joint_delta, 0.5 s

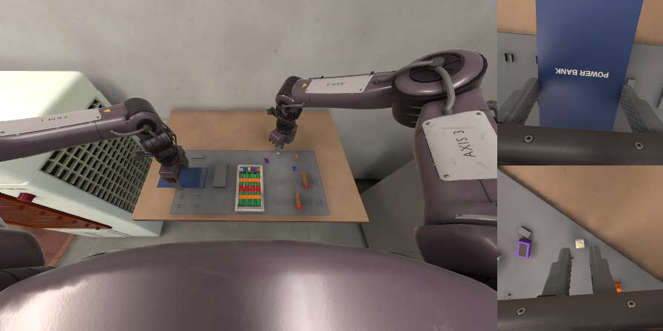R joints 99 16 -128 71 -59 19 -72, 573 -135 46, 0 0 -100, 64 -77 0, 19. L joints 95 57 -111 112 -73 -4 53, 423 250 68, 0 0 -100, 100 -2 0, 87. Torso joints 809. Base. Head 0 58. Camera 126 1 625, 53 0 -85, 0 -100 0

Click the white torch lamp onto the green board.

R475490491482517493486500 L500500500500500500500496 B500500500
